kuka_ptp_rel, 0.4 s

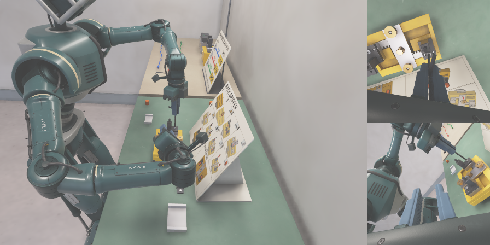R joints 39 63 -39 83 -26 94 -45, 408 -265 242, -23 97 -9, 70 10 -71, 23. L joints 98 13 -100 93 -83 82 -132, 432 -7 168, 1 2 -100, 52 86 2, 4. Torso joints 422. Base. Camera 435 -957 705, 3 85 -53, 100 -1 5

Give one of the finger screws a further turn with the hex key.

L: PTP_REL {A1 -0.44, A2 -0.12, A3 0.54, A4 0.02, A5 -0.63, A6 0.56, A7 -13.16}
L: GRIP(0.3)
